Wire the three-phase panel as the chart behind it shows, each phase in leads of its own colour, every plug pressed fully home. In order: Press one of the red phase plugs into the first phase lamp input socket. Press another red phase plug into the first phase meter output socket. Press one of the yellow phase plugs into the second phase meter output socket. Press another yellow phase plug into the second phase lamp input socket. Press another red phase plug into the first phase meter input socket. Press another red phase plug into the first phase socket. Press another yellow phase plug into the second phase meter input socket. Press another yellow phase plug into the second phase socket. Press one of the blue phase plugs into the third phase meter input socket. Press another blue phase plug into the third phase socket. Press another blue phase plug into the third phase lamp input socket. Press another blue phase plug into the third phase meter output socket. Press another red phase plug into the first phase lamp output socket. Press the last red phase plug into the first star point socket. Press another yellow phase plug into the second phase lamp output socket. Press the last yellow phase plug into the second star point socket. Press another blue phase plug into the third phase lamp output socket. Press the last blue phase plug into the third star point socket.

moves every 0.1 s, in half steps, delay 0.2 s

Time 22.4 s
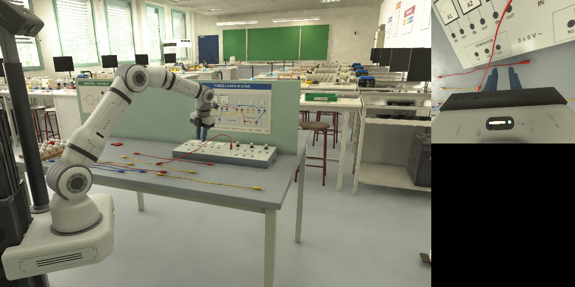C517 R477600601484598514577521439023e425519527

R392520488461524538500
R394526489461524538500
R394528491461526536500
R396532492461526536500
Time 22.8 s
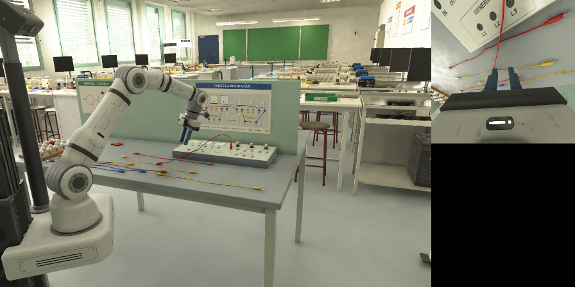C517 R455604599461592493560519422023e423522533

R402536492461524536500
R409548494461524536500
R428554496466522533500
R455558496472518527500
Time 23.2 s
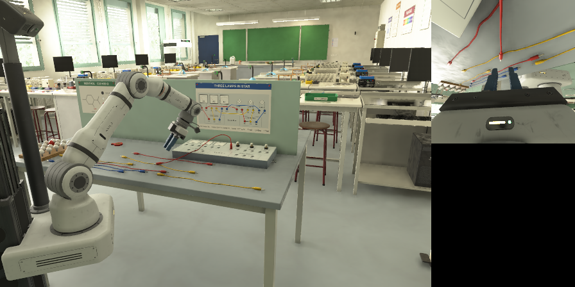C517 R435611597438576479541508409023e423528540

R480546498482512517500
R494528500
R498510499
hold
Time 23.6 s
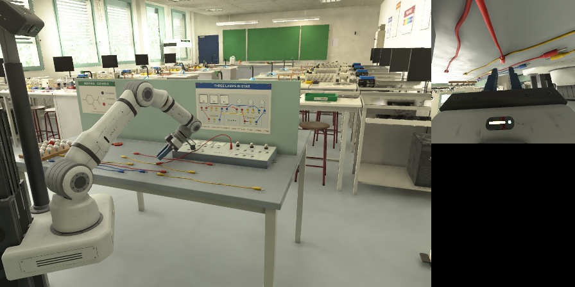C517 R429621597427564475532500405023e427536545

hold
hold
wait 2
R498506499
R499512497
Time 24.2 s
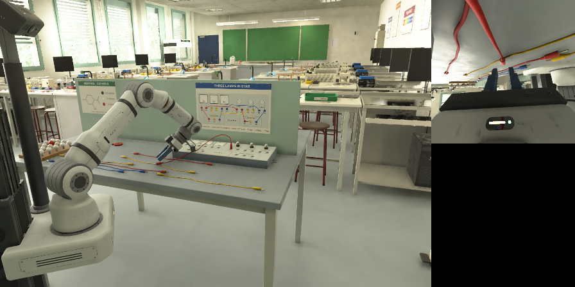C517 R429621596427564475532500405023e427536545

R499520497
R500524500
R500520500
R500512500
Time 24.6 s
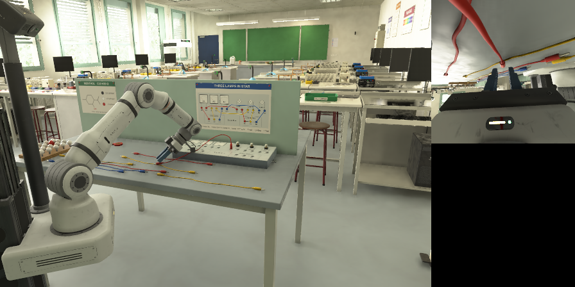C517 R429624596427564475532500405023e427537546

hold
R500502500
R500500500500500500476
R500500500
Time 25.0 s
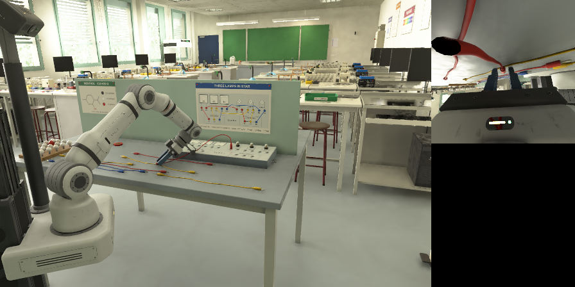C517 R429626596427564475532500405023e428538546

hold
hold
hold
hold
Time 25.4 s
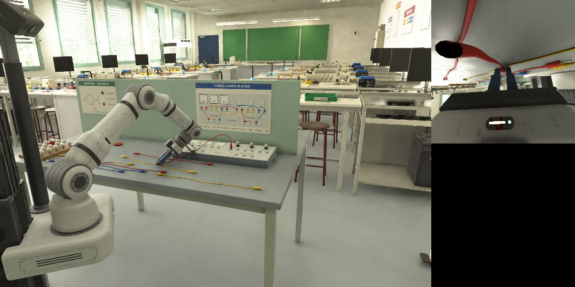C517 R429626596427564475532500405011e428538546

hold
hold
R502474501509496486500
R505446504517492472500
R510426507524488464500
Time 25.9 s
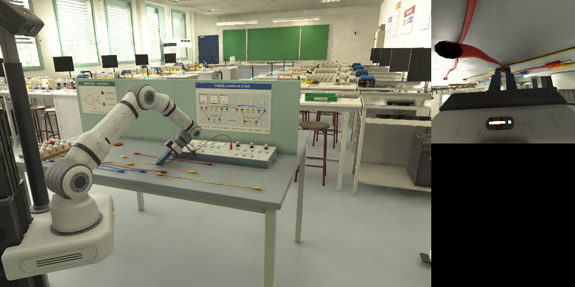C517 R429626596427564475532500405010e427537546

R515430513526488460500
R524434524526488458500
R526436531526488458500
R533442542526488458500
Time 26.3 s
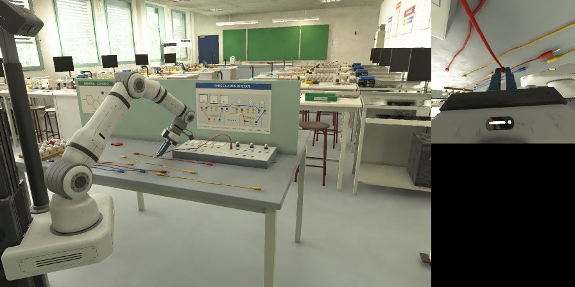C517 R432613598448584483540507409010e416521536

R538450550526488458500
R542456558526488458500
R545464563528488459500
R548478568528488459500
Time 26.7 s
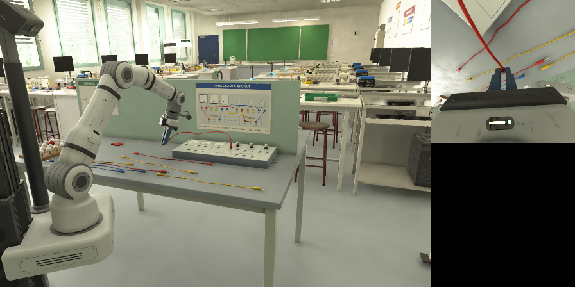C517 R439601607476597497551510414010e410515532

R551488569529488457500
R553500570527488456500
R556508568529488457500
R559514565528488459500
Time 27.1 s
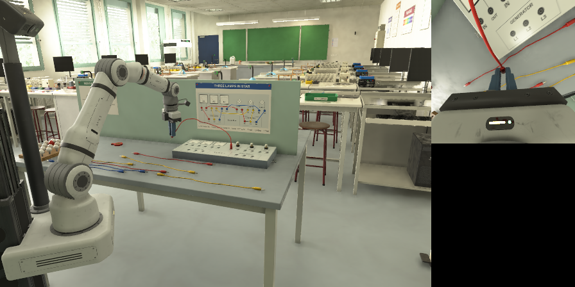C517 R449597621504599515561509421010e406514532

R559516563528488459500
R559522559527488456500
R554530555526490458500
R539542542520492471500
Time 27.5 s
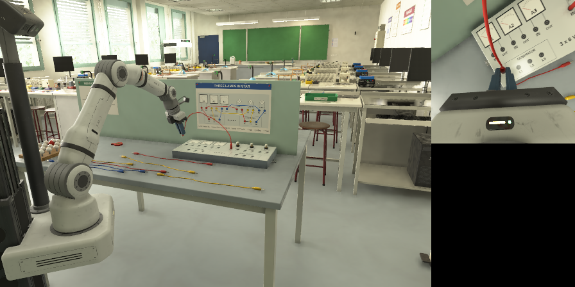C517 R460599634530589535569505428010e406516535

R525550527514494483500
R513540513507498492500
R505520504
hold
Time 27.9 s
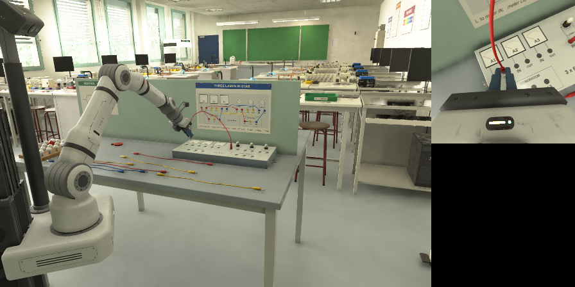C517 R467608642543577547574500432010e408520540

R501502498
hold
hold
hold
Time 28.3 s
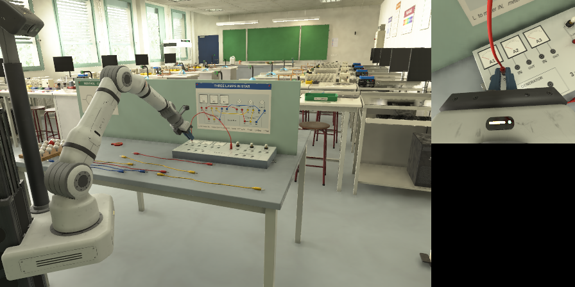C517 R468609642544577547573500432010e408520540

R501502498
R503506499
R503510499
R502510501
R500510500
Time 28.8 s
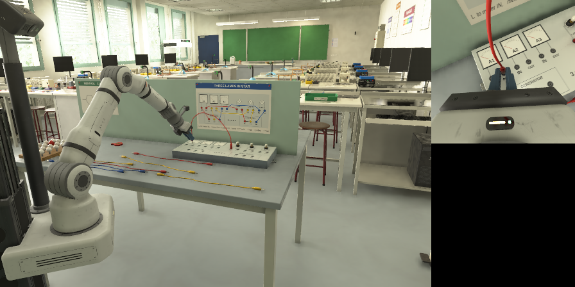C517 R468610642544577547573500432010e409521540

R500510500
R500510500
R500512500
R501512498
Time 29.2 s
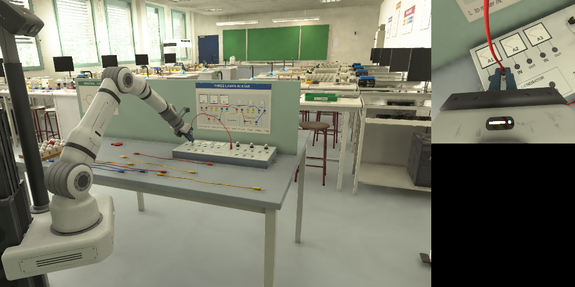C517 R468612642544577547573500432010e409522541

R501514498
R501516498
R501518498
R501516498
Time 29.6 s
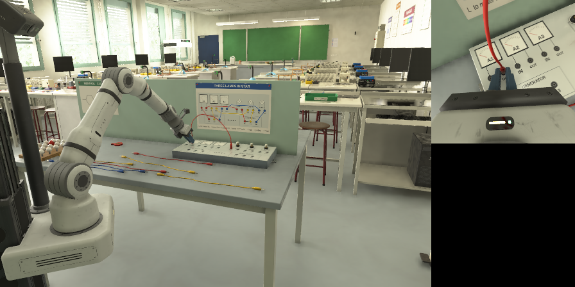C517 R468614642544576548574500432010e409522542

R501520498
R501522498
R501524498
R500500500500500500500
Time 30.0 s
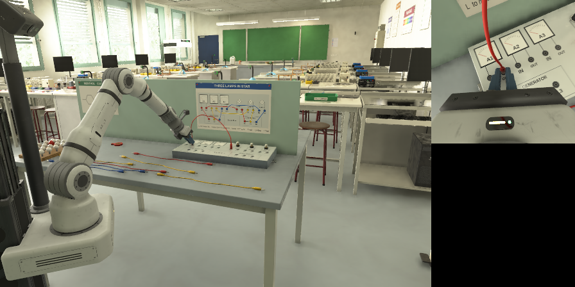C517 R468616642544576548574500432010e409523542

R500500500497500501500
hold
hold
hold
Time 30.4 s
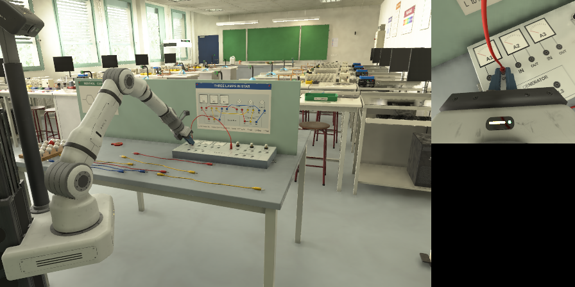C517 R468616642544576548574500432010e409523542

hold
R500502500500500500514
R501502498
R501502498497500501500
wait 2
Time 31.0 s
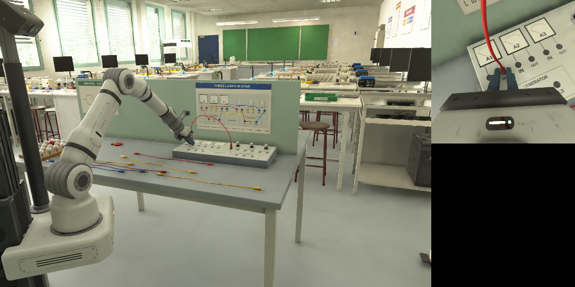C517 R468616642544576548574500432022e410523542

R490486491
R474466475
R455448463500504506500
R442444458498512518500
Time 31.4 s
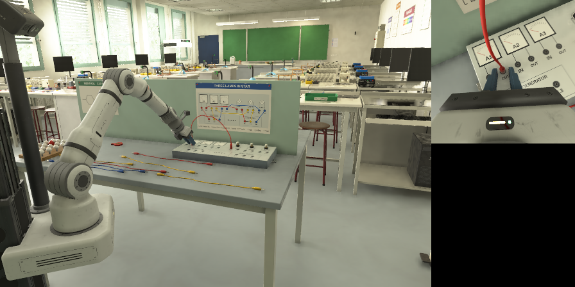C517 R467615641543577547574500432024e408520540

R433452462497520530500
R424462467493526540500
R418472476494528546500
R413478483493528548500
